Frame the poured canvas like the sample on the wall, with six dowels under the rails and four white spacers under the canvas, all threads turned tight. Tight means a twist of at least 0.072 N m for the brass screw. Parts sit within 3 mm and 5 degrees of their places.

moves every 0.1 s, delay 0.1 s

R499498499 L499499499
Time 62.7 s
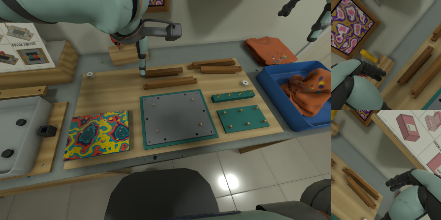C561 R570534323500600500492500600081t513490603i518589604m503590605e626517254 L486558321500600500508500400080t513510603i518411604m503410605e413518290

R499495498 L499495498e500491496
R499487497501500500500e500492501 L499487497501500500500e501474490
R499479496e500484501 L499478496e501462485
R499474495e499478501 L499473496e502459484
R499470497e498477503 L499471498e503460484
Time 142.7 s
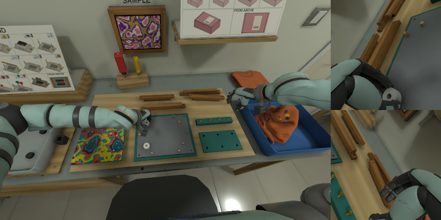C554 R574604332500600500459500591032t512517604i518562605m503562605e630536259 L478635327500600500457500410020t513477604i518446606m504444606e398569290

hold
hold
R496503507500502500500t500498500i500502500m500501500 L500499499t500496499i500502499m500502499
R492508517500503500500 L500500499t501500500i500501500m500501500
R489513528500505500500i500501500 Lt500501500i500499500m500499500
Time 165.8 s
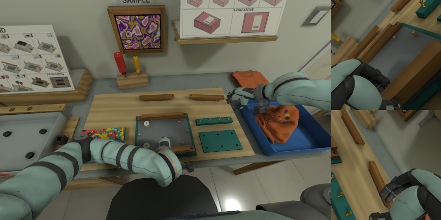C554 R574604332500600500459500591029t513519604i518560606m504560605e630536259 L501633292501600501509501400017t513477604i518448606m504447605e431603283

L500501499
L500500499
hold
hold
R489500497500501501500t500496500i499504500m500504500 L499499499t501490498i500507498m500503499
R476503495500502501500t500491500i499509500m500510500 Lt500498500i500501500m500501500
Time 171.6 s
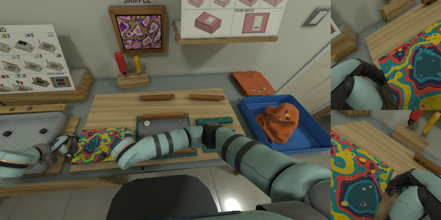C554 R457636301473596498497502600062t511502604i517577606m504576605e543599295 L403636296528596503515498401061t511498605i517424605m503424605e366540230

R507483500i502499499 L510482502t503500500
R515482503t503500500e511497506 L517482504i502500500
R524488506e520497508 L526488506t503500500
R530495508t503500500i502500500e528498507 L532494508t504500500
R533498508e531499505 L534497509
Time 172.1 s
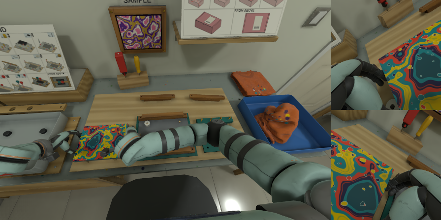C554 R466630304472596498497502600062t512502604i518576605m504576605e551599297 L413630299527596503515499401061t512498604i518424605m503424605e366541232

R533498508e532497504 L535498509
R533498508i501500501e532496504 L535498508e500525520
R533498508e533494503 L535497508
R533499509e534493501 L535497509
R533498509i501499500e534491500 L535498509
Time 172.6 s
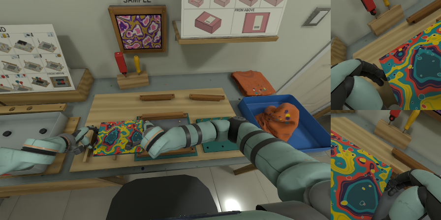C554 R484630309472596498497501600062t513502604i518577606m504576605e570596299 L431629304528596503515498401061t513498604i518424605m503424605e366555242

R533498508e534490499 L534498508
R533499508e534489497 L534498508
R533499508e534487496 L534497509
R532498508i500499500e533487495 L533498508
R525500506e525490494 L526500506
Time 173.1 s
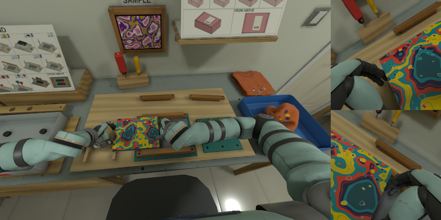C554 R501629314472596498497501600062t513502604i518576605m504576605e588590297 L448629309528596502514498401061t513498604i518424605m503424605e372570256

R517502504e517494495 L517501504
R509501501e508496498 L509501501
Li500500501
Rt501501500
hold
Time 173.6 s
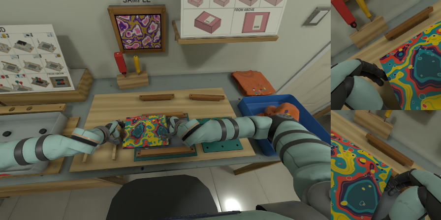C554 R505630315473596498497502600062t513502604i518576605m504576605e593588296 L453630310528596503514499401061t513498604i518423606m503424605e375574259

R500499499
R499503499501500497500i500500501 L500503499500500503500
R498507499501500495500t500500501i500501500 L500507499500500505500i499500499
R498508499501500494500 L501509499499500506500t501501500
R499508499501500494500 L502508499499500506500
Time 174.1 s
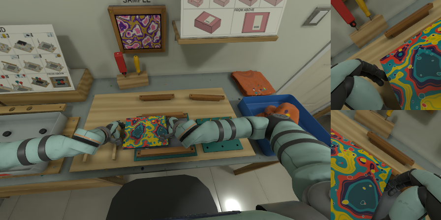C554 R505633315479598499497501600061t513503605i518577606m504576605e590590296 L452633310522598502514499401061t514498604i517424605m503424605e377577261

R500506499500500494500t500499500 L502506500500500506500
R500504499500500495500t500504500i500497500m500498500 L502503499500500506500t501500500i501500500
R500501499501500497500t501510500i500493501m500496500 L501501499
Rt501514499i500491500m500495499 Lt500499500
Rt501510499
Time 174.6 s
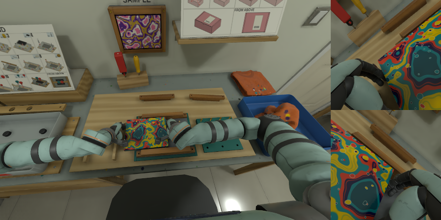C554 R505636315486599500497500600052t513508605i518573606m504574605e587591297 L452636310515599502514499401062t514499604i518424605m503424605e379579263

Rt500502500i500499500m500501500
Rt500495500i500503500
Rt500493500i500504500
Rt500493500i500504500m500502500
Rt500495500 L500499499
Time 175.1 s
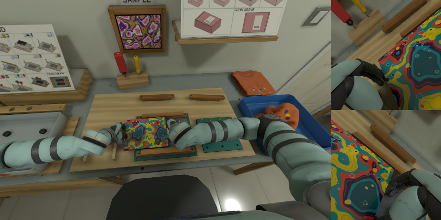C554 R505636315486599500497500600051t512509605i517572606m504574605e587591297 L452636310515599502514499401061t513498604i518424605m503424605e379579263

Rt500496500i500503500
Rt500497500m500501500
hold
Rt501498500
R502499499t501498500i500501500m500501500 L499499499t500495500i500505500m500505500
R505499499t501496500i501503500m500503500 L496499499
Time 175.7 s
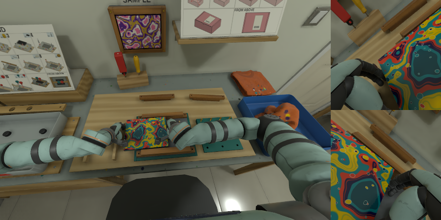C554 R505636315486599500497500600058t512505605i517575606m504575605e587591297 L452636310515599502514499401059t513497604i518425605m503424605e379579263

R506499500t500494500i501505500m500505500 L495498499t499495500i500505500m500505500
R506498500t500494500i500505500 L495498499t499495500i500505500m500505500
R505495500 L496495499t500498500i500502500m500501500
R503489499 L498488499t500492500i500505500m500503500
R501483499e500491506 L500483499t500499500i500501500m500501500
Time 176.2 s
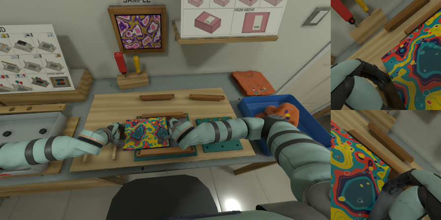C554 R508634315486599500497500600070t513498605i518581606m504580605e589590296 L449634310515599502514500401046t513490604i518432605m503430605e377576261

R501480499 L501481499t500494500i500505500m500503500
R510479503500499499500 L493485498500502502500t500501500i500499500m500501500
R524481508500496498500 L479494495500507504500i500499500
R537482511500494497500 L469503491500511504500
R545481513500492497500 L464508488500512505500e482469471
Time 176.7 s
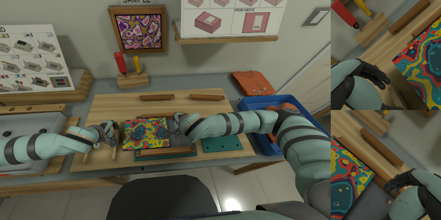C554 R517624318488599499492500600070t513498605i517581606m504580605e599580296 L441630308510599500505500400043t513488605i518433605m503432605e371567255

R548481514501492497500 L463511485500513506500e486469473
R549482514501492497500 L465511483501513506500
R549482513500492497500 L470510484501511505500
R549481512501491497500 L479507487500508503500
R549482511501491497500 L488503491500504502500
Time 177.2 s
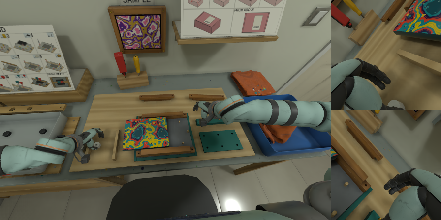C554 R544614326494600499476500597070t513498605i517581606m504580605e622558281 L424636301501600500484500401043t513489604i518433605m503432605e366554242

R549482510501492497500 L495500496500502501500
R549482509501492497500
R548482508501492498500
R541483506501493498500
R531487504501494498500
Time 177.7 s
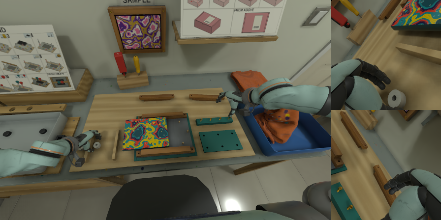C554 R571605332499600500461499592070t513498605i517581606m504580605e630537262 L422636300501600500482500402043t513489604i518433605m503432605e365553241

R519492503 L500499499
R508496501500499499500
hold
hold
hold
hold
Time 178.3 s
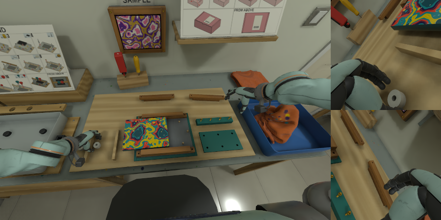C554 R574604332500600500459500591070t513498605i517581606m504580605e630534259 L422636300500600500482500402043t513489604i518433605m503432605e366553241

hold
R499500498
hold
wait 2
L500503499t500494500i500506500m500506500
L499506500500499501500t500489500i500511500m500511500
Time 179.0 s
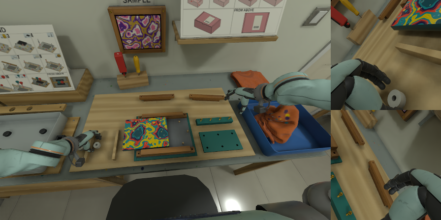C554 R574604332500600500459500591070t513498605i517581606m504580605e630534259 L422636300500600500482500402043t513489604i518433605m503433605e366553241

L499507500t500488500i500512500m500512500
L500505499t500495500i500505500m500505500
L501502499t500496499i500503499m500502499
Lt501492498i500505499m500502499
L500499499t501490497i500506498m500503498
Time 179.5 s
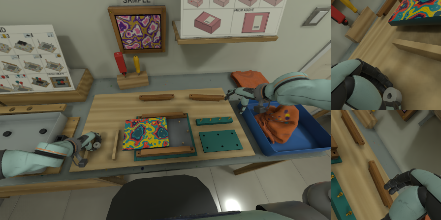C554 R574604332500600500459500591070t513498605i517581606m504580605e630534259 L422639300500600500483500401022t513478604i518444605m503443605e366556242

Lm500503499
Li499506498m500504499
Li499506499
hold
L500498499
